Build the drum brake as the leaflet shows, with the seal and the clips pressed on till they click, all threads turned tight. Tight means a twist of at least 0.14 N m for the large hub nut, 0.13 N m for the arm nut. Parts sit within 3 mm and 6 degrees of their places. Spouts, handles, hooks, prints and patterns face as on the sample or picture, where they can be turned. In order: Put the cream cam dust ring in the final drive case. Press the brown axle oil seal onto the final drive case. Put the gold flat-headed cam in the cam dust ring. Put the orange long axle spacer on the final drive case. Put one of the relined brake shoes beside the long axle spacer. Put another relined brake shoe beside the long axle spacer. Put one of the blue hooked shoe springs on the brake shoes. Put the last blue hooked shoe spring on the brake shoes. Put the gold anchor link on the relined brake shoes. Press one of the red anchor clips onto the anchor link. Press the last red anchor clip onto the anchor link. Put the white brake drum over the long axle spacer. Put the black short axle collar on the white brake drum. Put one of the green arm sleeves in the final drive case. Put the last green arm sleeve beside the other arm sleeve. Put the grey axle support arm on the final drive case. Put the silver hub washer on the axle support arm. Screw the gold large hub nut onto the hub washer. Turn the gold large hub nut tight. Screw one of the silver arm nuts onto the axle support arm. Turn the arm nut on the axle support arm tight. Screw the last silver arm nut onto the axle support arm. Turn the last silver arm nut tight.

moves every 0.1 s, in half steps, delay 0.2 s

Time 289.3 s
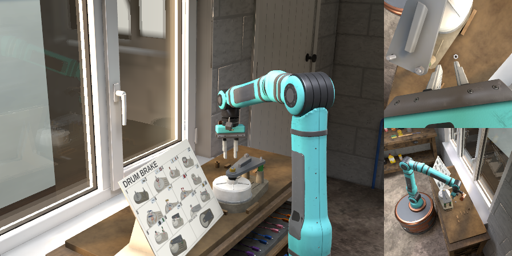C518 R542682706504599486402501478029

R476580502493408497500
R478570502495418497500
R482556502497434498500
R489534498499458499500
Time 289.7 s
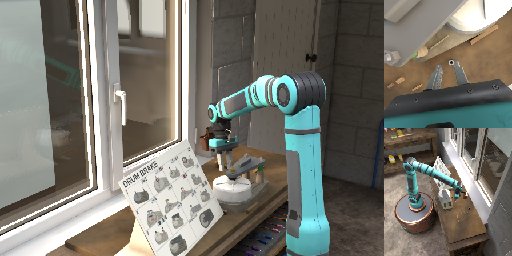C518 R538695707513598486425500434029

R494516497499478499500
R499504498
hold
hold
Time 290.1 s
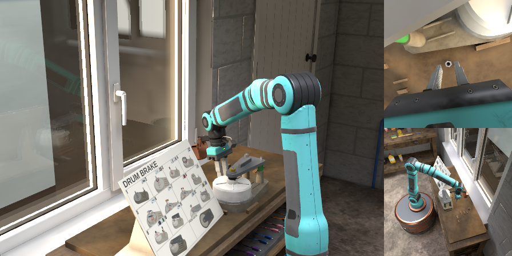C518 R536699707516598487439500421029

hold
R500506497500496500500
R500518497500490500500
R500534497500484500500
R499542498501484502500
